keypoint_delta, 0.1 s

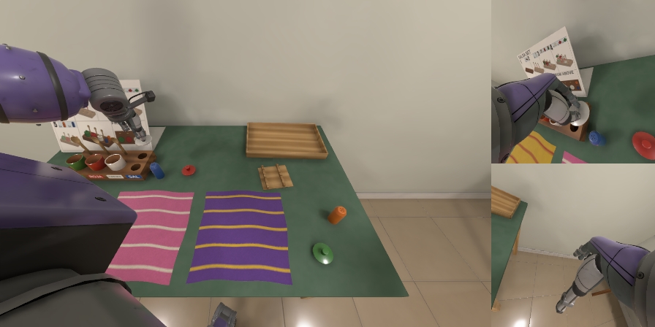R 572 223 58, 0 100 0, 47 0 88, 96, tips 15 -12 123, 21 106 124, 4 106 125, -13 107 122. L -359 355 446, 0 100 0, 63 0 -78, 6, tips 15 -36 125, 24 -57 125, 6 -58 126, -10 -43 56. Base. Head 28 48. Camera 536, 0 74 67, 100 0 0

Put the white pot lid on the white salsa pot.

R500500500 L453501494497500504503500492t500489497i499505498m500507497r500500500 B500500500
